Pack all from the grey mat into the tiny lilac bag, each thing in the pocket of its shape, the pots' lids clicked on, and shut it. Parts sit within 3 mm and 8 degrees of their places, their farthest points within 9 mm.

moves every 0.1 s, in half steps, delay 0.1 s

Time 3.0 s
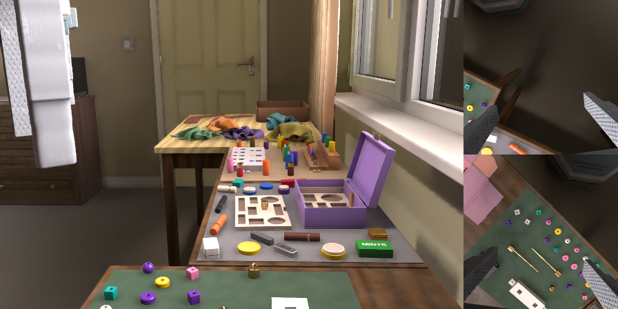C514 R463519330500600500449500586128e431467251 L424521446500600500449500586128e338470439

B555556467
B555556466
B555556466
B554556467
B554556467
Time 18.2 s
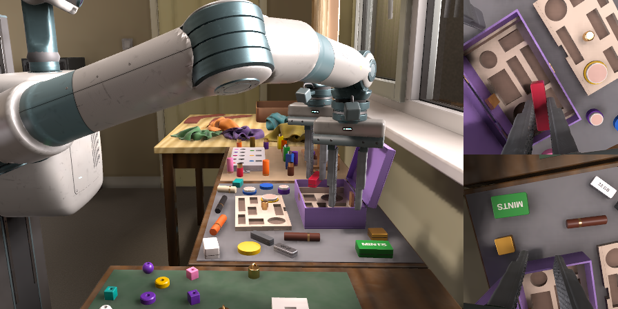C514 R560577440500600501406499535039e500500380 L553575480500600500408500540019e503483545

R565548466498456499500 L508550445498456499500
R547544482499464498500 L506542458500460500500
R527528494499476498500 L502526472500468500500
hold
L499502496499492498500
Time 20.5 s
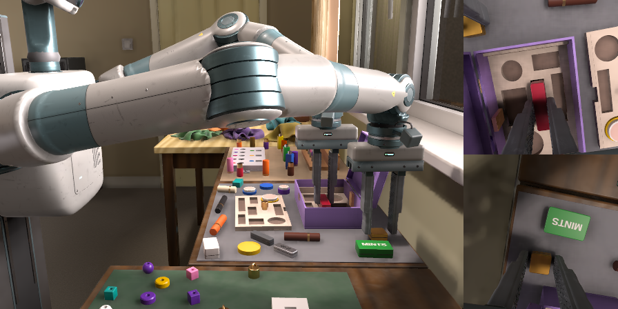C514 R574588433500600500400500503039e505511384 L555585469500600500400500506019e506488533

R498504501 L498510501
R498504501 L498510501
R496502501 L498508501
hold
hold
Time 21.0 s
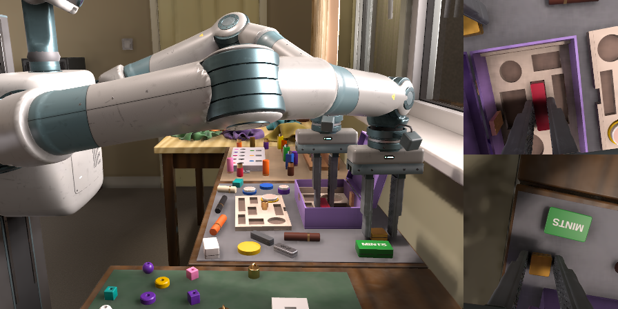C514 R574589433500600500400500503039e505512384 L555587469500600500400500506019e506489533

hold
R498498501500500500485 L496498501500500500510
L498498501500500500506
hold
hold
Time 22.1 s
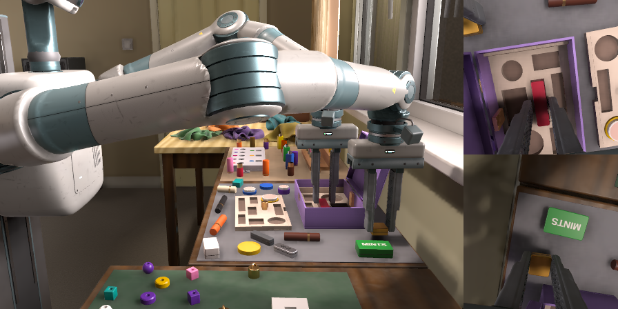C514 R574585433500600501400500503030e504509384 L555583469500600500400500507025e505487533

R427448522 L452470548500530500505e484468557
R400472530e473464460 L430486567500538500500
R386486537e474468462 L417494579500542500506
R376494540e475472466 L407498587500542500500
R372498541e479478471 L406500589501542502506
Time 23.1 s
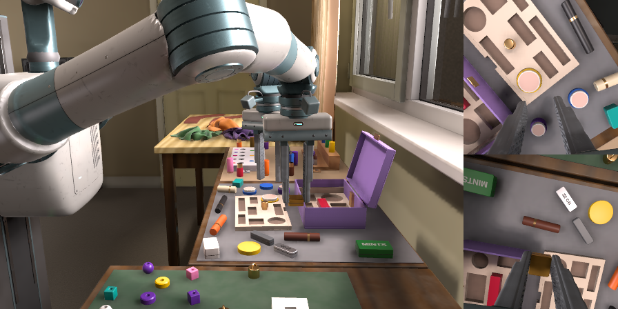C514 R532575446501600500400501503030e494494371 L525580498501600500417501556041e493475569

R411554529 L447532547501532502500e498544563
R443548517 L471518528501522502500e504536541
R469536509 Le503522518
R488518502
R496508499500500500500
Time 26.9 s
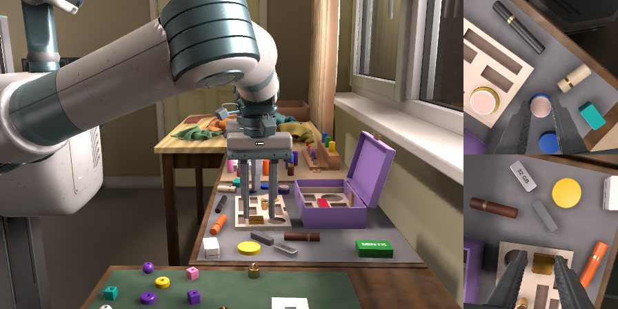C514 R517585450500600500400500503041e495497371 L515586504500600500432500574031e493482579

R594498438499506498500e495518476 L523456382500510500500
R603500431499506498508e496518480 L524474374498510501500
R604500431e500522485 L524492374498510501500
R604500431499504498511e504524493 L526498373498510501500
R607498432499504498500e508526500 L526500373499510498500
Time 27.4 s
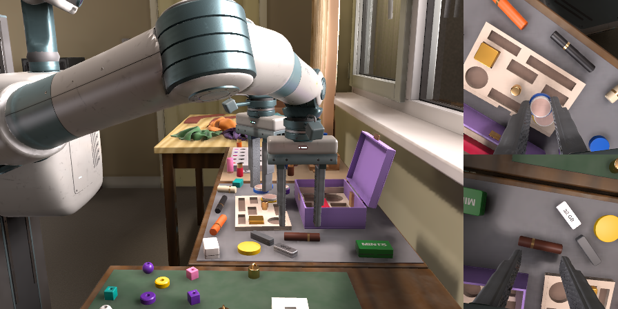C514 R540585436499600500400499507068e494501366 L521580476499600501439499579031e501481552

R607496432499506498500e512526507 L526502377499510498500
R605498433499506498500e517526514 L519514392499510498500
R598498437499506498500e518524519 L516526414498510499500
R581500448 L511532447
R559502466499504498500 L505526474
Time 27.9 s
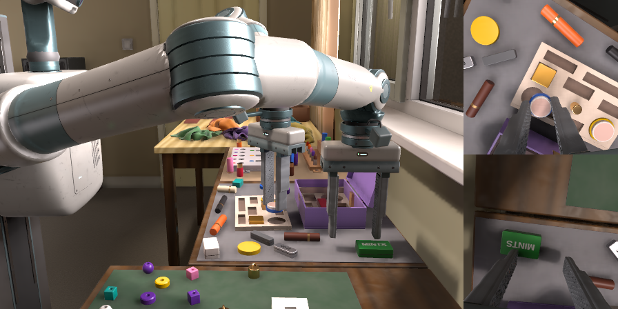C514 R560585422499600501401499511068e496505367 L525583455500600501444499583031e504485534

R533502484 L500516494
L498506501
hold
R498498501
hold
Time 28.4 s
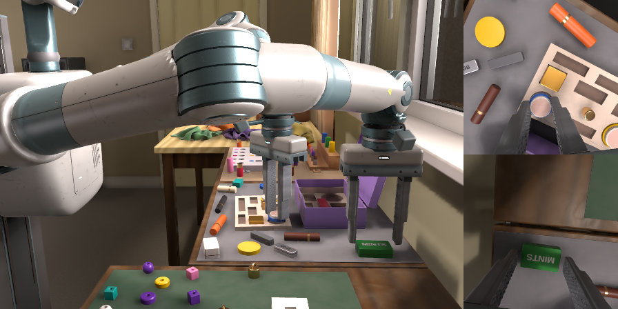C514 R566585419500600501401500512068e497507369 L526586453500600500445500583031e505488531

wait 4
L499498502
hold
hold
R498500501 L497498503
R498504501
R498508501 L497500503
R499510502
R499508502 L496504501
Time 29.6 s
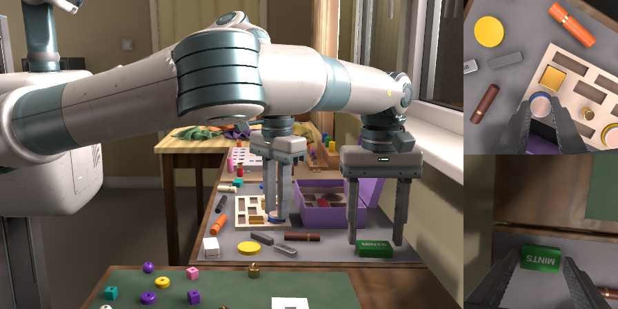C514 R566586419500600501401500512068e497508369 L526586454500600500445500583031e505488531

R499506502 L498508501
R499506502 L498512501
L499512502
R498502501
hold
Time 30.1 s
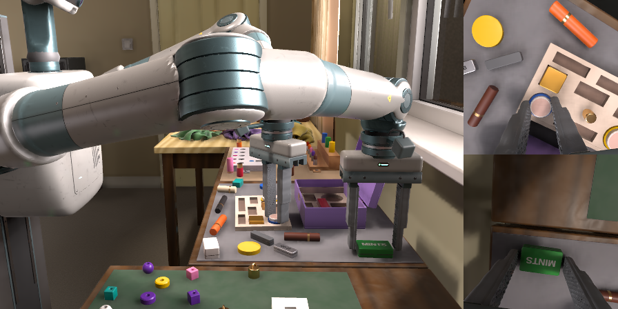C514 R566588419500600501401500512068e498509369 L526588454500600500445500583031e506489531

hold
hold
R499498502498500501484 L498498501500500500510
L498498501500500500505
hold
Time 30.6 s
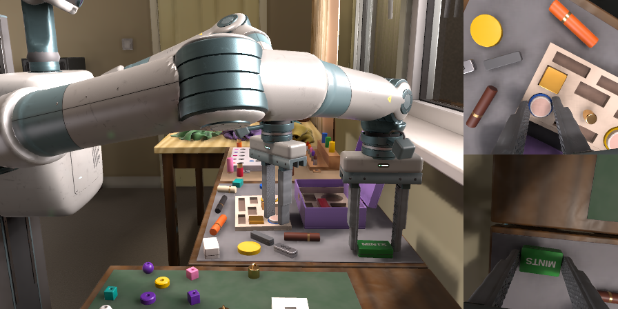C514 R566588419500600500401500512059e498509369 L526588454500600500445500583041e506490531

hold
hold
hold
hold
hold
R497494503500502500500 L499494502
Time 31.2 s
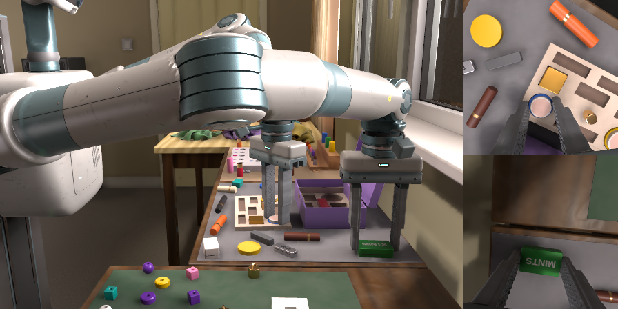C514 R566588419500600500401500512059e498509369 L526588454500600500445500583036e506490531

R494482508500512500500 L499480502
R489462518500524500500 L500460506
R483438534499536498500e499462517 L507438517500496500500e486470517
R478424546499542498500e499452525 L519426536500490500503
R479432554500546500500e502454533 L541438565500484500500
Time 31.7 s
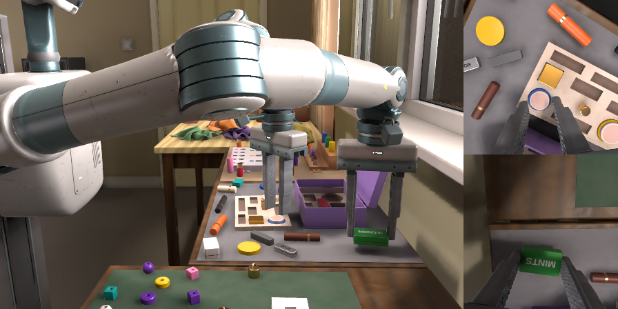C514 R565582422500600500404500527059e497506370 L527582455500600500444500583036e505487532

R478450559501546502500 L557460591500482500505
R483474560501548502500 L568484609500480500500
R484488559500546500500 L574494613500480500506
R484496559500546500500 L573498616500480500500e498516578
R487498560500546500500 L573498616500480500505
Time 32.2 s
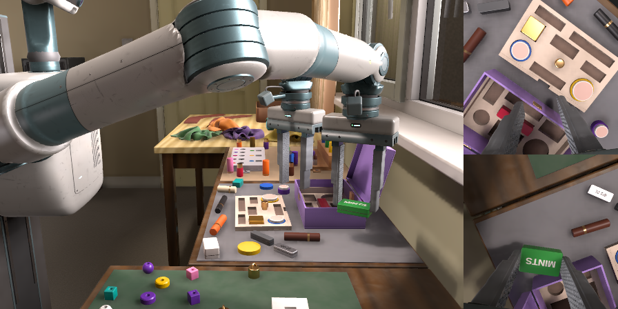C514 R561574434500600500419500558059e498498377 L540575475500600500433500574050e503484547

R489498562500546500500 L573498616502478499500
R494498562500546500500e516492552 L573500618502478499505
R498498561500546500500e514490554 L573506616502480499500
R500498561500548500500e513490557 L572516614499480498500
R501496560500548500500 L568536609499480498500
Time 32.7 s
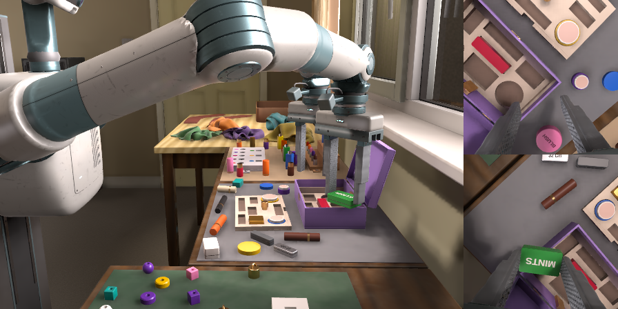C514 R560574447500600500443500582059e501495386 L556576500499600500422500563060e502488562

R503498560500548500500 L561548599501480498500
R508498560502546499500 L545548572502484499500e510540518
R512502559501546498500 L527534542502488499500
R513510557501546498500 L512516517
R512522555499546498500 L502506506
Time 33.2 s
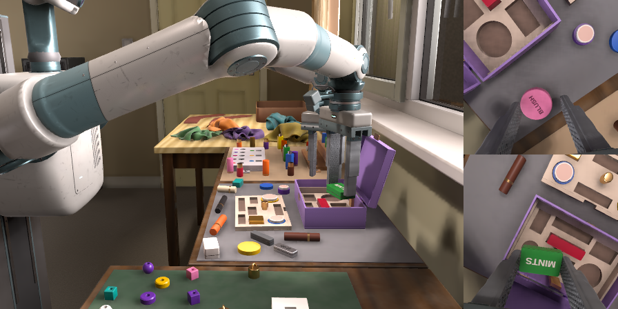C514 R562574460500600500475500597059e503494398 L567585516499600500415500553060e503496570

R513540548500546500500
R512550538500542500500e516528552
R507546523500528500500
R503532511501514498500
hold
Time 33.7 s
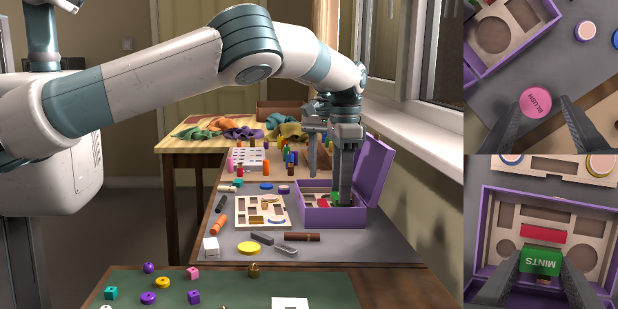C514 R565584469500600500505500600059e506498409 L567585517500600500415500552060e504496570

hold
R498500499500500500500
hold
hold
hold
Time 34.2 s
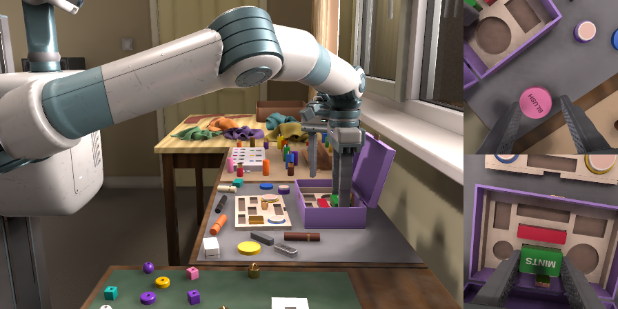C514 R565585469500600500505500600059e506499409 L567585517500600500415500552060e503496570

hold
R497498497 L499498496
hold
R497498497500502500500
L498496499
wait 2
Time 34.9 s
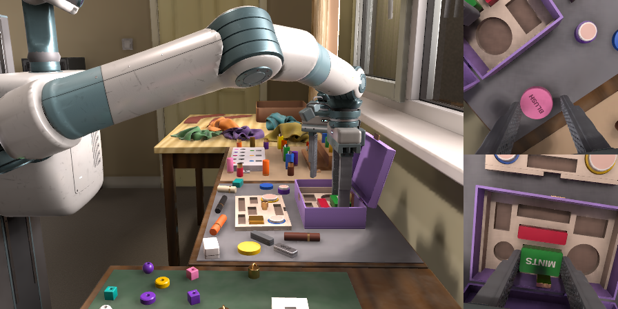C514 R564585469500600500506500600059e506499409 L567585516500600500415500552060e504496569

L498498499
hold
R500498500
hold
R500500500
R498504499
R498508499
R498510499
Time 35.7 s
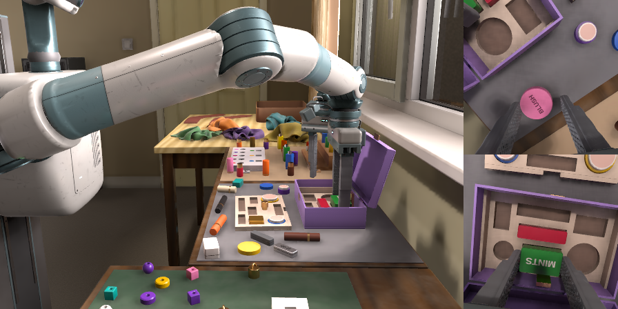C514 R565585469500600500506500600059e507499409 L567585516500600500415500552060e504496569

R498512499
R498510499
hold
hold
hold
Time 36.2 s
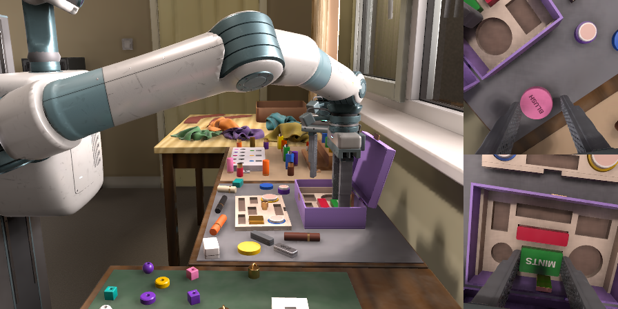C514 R565587469500600500506500600059e507500409 L567585516500600500415500552060e504496569

L499498496
L498498494
L500504487
L501510483
L500516485
L500518492
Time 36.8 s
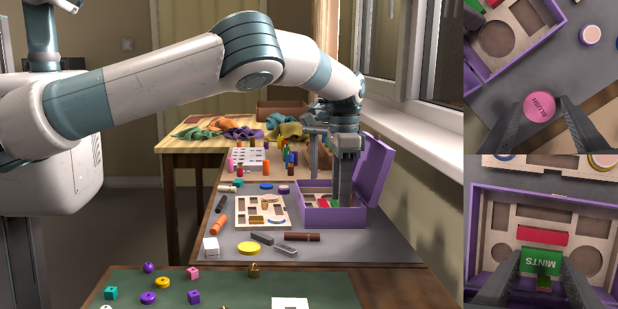C514 R565587469500600500506500600059e507500409 L568586514500600500415500552060e504497568

L498514499
L498508501
hold
hold
R498498499500500500510 L498498499500500500485
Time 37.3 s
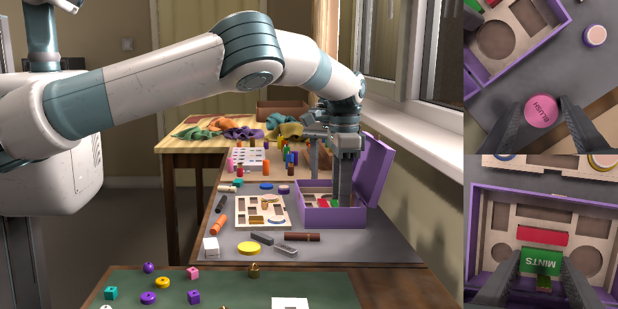C514 R565587469500600500506500600059e507500409 L568589514500600500415500552060e505499568

R498498499500500500506
hold
hold
R498490501 L498490499500500500495
R498478499 L498474499
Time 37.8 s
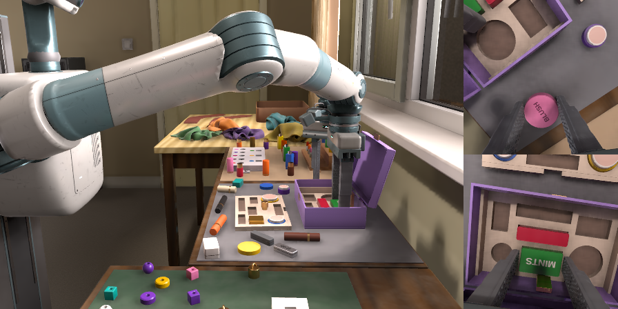C514 R565587469500600500506500600065e507500409 L568589514500600500415500552049e505499568

R489460493500494500500 L497450497
R473444481500482500500 L492428494e489466493
R452444464500472500500 L480426475
R430456448500466500500e472458423 L462438449500502500500
R412476437500462500497e468464407 L454462418500504500500
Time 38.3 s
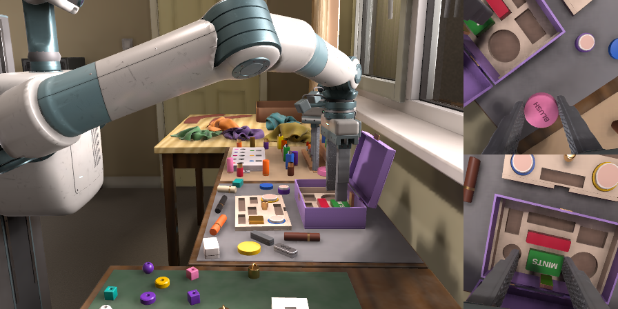C514 R558578465501600500493500600065e503493401 L565577510500600500415500553049e503491566

R404490431501462502500e464472402 L461482393500504500500
R401496428501460502496e464482402 L479492381500504500500
R401500428501460502500e462490403 L503498386
R401504430501460502500e461494405 L515504410500502500500
R401516430499462502500 L514512443
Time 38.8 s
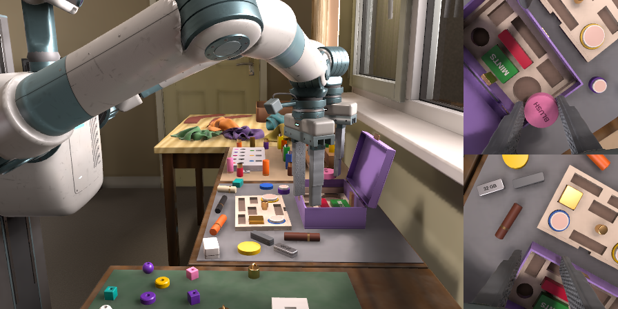C514 R538577450501600500464500593058e495488379 L562574488500600500416499555049e506490550

R402530431499462502500 L508528472
R403544433499462502500 L504544493
R416544442499464502500 L500552500
R436536455499466502500 L498544501
R458520473500474500500e485512471 L499526502
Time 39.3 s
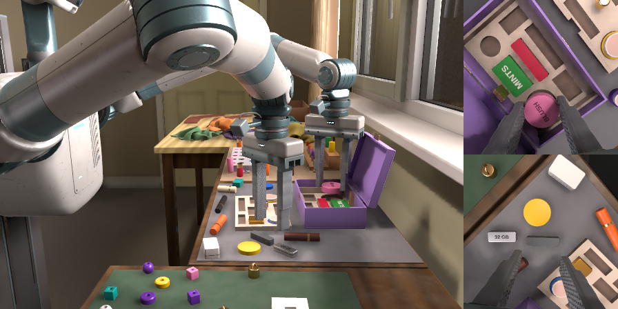C514 R520584437500600500442500581058e488490364 L563582484500600500416499555049e508494546

R478508488
hold
hold
L498498501
hold
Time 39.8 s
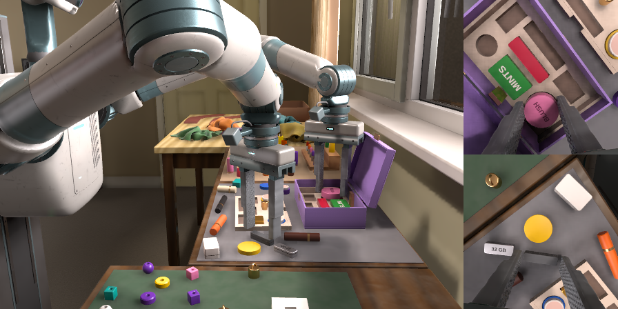C514 R516586434501600500435500576058e486491360 L563585484500600500416500555049e508496547

hold
hold
R499498502 L497498503
hold
hold
L499498502
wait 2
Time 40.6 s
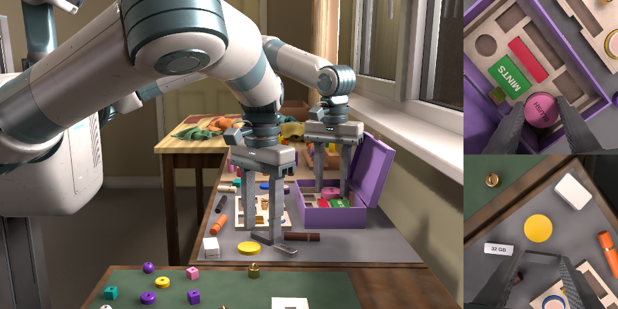C514 R516586435500600500435500576058e486491360 L563585484500600500416500555049e508496547

R499502502 L498500501
R499504502 L498502501
R501508502 L498504501
R500508500 L498508501
R498508501 L498510501e503506495
R498508501 L498512501e503508495
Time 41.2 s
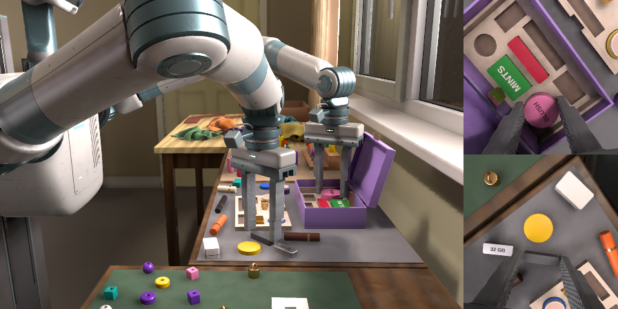C514 R517588435500600500435500576058e486492360 L563586484500600500416500555049e509497547

L499508502e503506495
hold
R498500501
L498498501
hold
R498498501500500500488 L498498501499500498510
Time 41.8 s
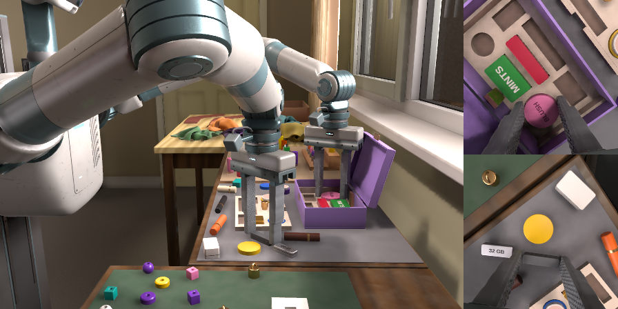C514 R517589435500600500435500576058e487493360 L563588484500600500416500555049e509497547

L498498501499500498506
hold
hold
hold
R496490507500506500504 L497488503
R494474514500518500500 L497472503
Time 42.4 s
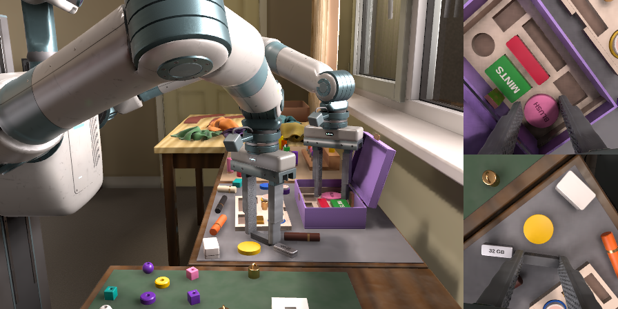C514 R517589435500600500435500576053e487493360 L563588484500600500416500555055e509497547

R487464527500530500500 L497452503
R483460541498538501500 L496438501500500500496
R478470551498544501500 L483444513500502500500
R476482558500546500500 L465464529500504500487e483470534
R474492558500546500500 L439484554e476468566
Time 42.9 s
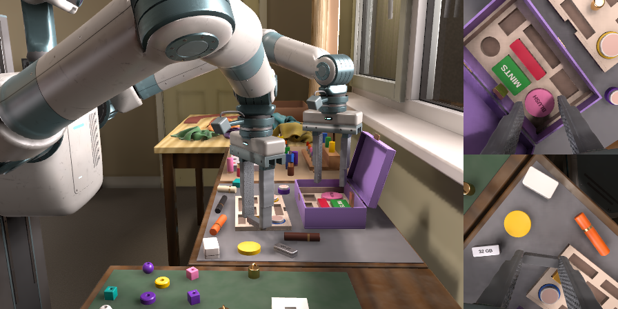C514 R514583442500600500455500590053e487488365 L562578485501600500417501555042e507493548

R474496560500544500500 L417494571500504500492e467466590
R476498558500544500500e515476558 L403496581498506501500e460468604
R476498558502546499500e514476559 L398498585e457472605
R479502548502542499500 L412502575501504502500e462480587
R483506534502536499500 L433504554501504502500
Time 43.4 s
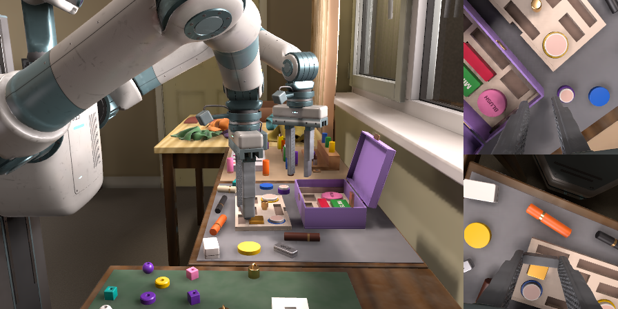C514 R509582454500600500488500599053e491482377 L544577501501600499419501558034e499485567

R491512519501526502500 L459518531
R496516507 L479536515
R499516502 L491544505
L498538501
L498524499
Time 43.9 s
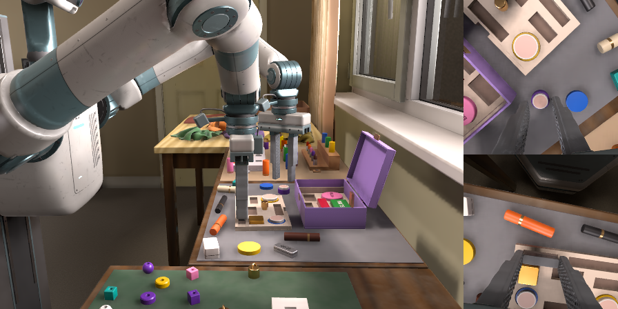C514 R508585458499600500503500600053e493481382 L537583507500600500420500559034e496485576

R496498499499500498500 L498510499
hold
R498498499
hold
hold
hold
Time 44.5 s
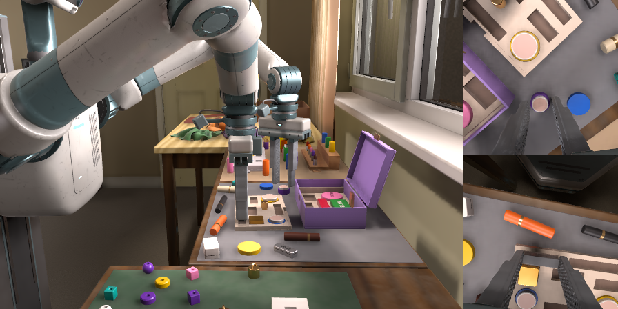C514 R507586458500600500503500600053e493481383 L537585507500600500420500560034e497487575

hold
R498498499 L499498498
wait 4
R500500500 L498502501
R500504500 L498506499
R500508500 L498508499
R498510501 L498508499
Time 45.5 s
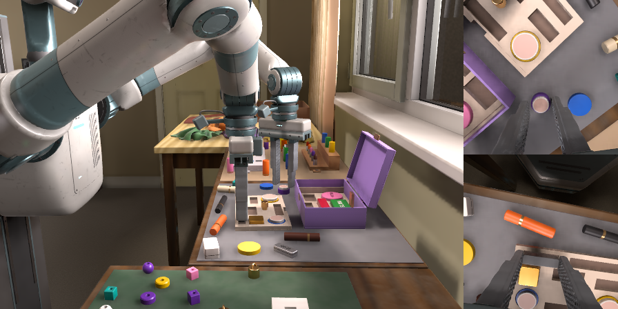C514 R507586457500600500503500600053e493481383 L537586506500600500420500560034e497487575

R498512501 L498508501
R498510501 L498506501
hold
hold
hold
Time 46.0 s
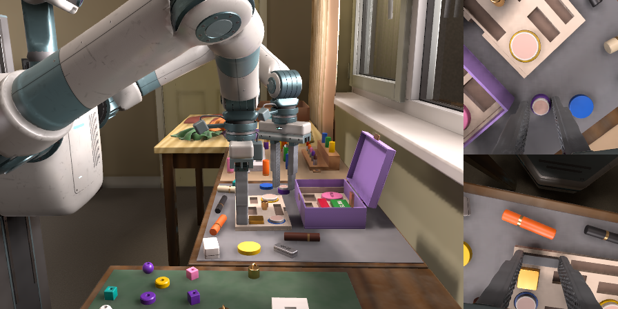C514 R508588458500600500503500600053e494483383 L537588506500600500420500560034e498488575

R498498499500500500510 L498498501500500500485
R498498499500500500506
hold
hold
R498496501 L499496498500500500494
R496482499 L499482498
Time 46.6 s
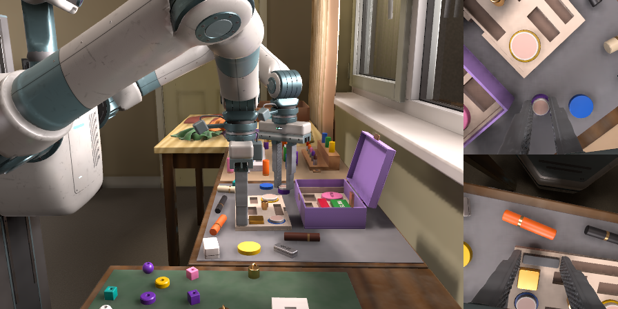C514 R507588457500600500503500600059e494483383 L537588506500600500420500560025e498488575

R491470497500504500519 L498464499e493482496
R466468485500516500500 L498438501
R442478474500530500514e470468478 L498422499
R430498469500536500500 L504430486
R437510471500536500500 L514452469
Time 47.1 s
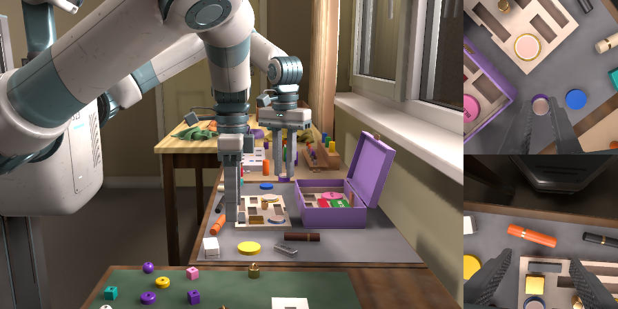C514 R501584455500600500513500599087e490479381 L537578506500600500420500560025e496484575

R459512481500524500500 L530476439502502499500
R481508491 L544490409
L554498390500502500500e544518384
L558498380499502498500e542524377
L559498378e538530371
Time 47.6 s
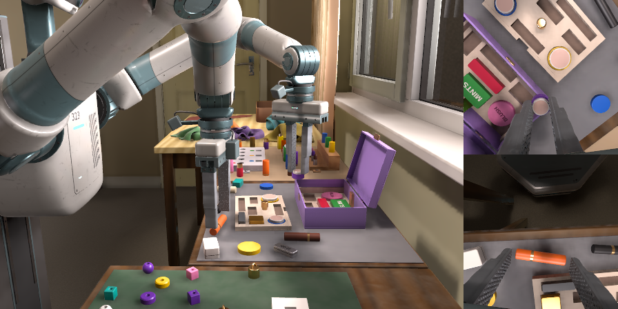C514 R495586452500600500527500596087e487476379 L545573490499600500420499560025e500483562

L559498378499502498500e533538369
L559508378e530548364
L558518380499502498500e525560363
L551538393e521572375
L542552412499502498500e513572392
